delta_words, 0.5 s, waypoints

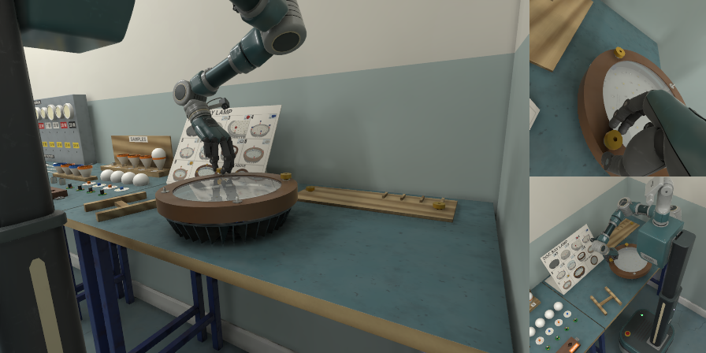R -126 143 821, -1 100 1, 66 1 -75, 32, tips 15 23 125, 24 71 126, 6 70 125, -10 40 66, -21 39 60. Base. Camera 249, -1 21 98, 100 5 0

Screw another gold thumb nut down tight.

R down 1 tipaway 0 close 12t500506500i500493500m500495500r500500499l500500500
